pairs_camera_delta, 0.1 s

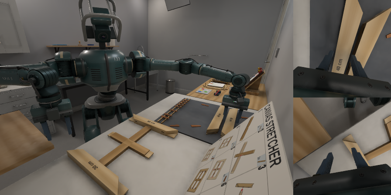R -319 132 502, 1 93 36, 84 -20 51, 54. L 445 114 723, 0 94 35, -81 -21 55, 49. Base. Camera 422, 0 -94 -35

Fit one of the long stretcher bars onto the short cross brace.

L: position x=-1 y=+12 z=+5 rotation rx=+0.2 ry=-0.2 rz=-0.2 | base forward=+0 left=+0 turn_left=+0.0
